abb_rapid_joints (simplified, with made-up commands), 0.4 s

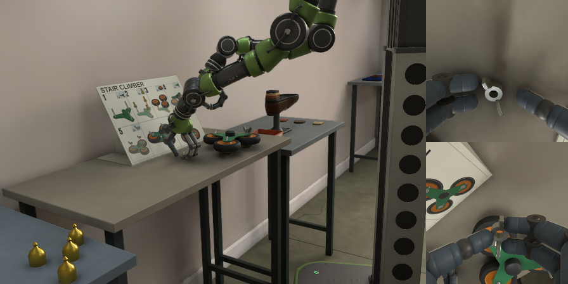R joints -17 7 87 12 -55 160, 549 -60 132, 0 0 -100, -84 -54 0, 8, tips 0 -12 129, 12 14 132, -12 11 131. L joints -4 20 46 29 -31 137, 604 160 4, 0 0 -100, 90 -44 0, 36, tips 0 27 130, 12 -26 131, -12 -26 131. Torso joints 820. Base. Camera 179 1483 398, 23 -94 -24, -97 -22 -4
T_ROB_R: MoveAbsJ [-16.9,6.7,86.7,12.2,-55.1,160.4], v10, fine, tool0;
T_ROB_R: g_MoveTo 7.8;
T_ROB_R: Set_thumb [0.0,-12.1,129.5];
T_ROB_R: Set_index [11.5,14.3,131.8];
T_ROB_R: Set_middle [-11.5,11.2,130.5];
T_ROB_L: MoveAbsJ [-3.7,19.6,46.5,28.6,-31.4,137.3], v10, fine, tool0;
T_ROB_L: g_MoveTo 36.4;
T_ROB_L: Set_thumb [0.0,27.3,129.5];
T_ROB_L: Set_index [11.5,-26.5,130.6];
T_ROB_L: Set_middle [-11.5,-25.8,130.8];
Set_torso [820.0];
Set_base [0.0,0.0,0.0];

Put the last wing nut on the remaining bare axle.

T_ROB_R: MoveAbsJ [-25.4,7.6,77.9,15.0,-48.0,156.0], v300, fine, tool0;
T_ROB_R: g_MoveTo 0.0;
T_ROB_R: Set_thumb [0.0,-8.3,127.6];
T_ROB_R: Set_index [11.5,8.5,128.8];
T_ROB_R: Set_middle [-11.5,8.7,129.0];
T_ROB_L: MoveAbsJ [-3.7,19.7,46.4,28.7,-31.4,137.3], v10, fine, tool0;
T_ROB_L: Set_thumb [0.0,26.6,130.1];
T_ROB_L: Set_index [11.5,-25.9,130.7];
T_ROB_L: Set_middle [-11.5,-25.3,130.2];
Set_base [-0.1,0.0,0.0];
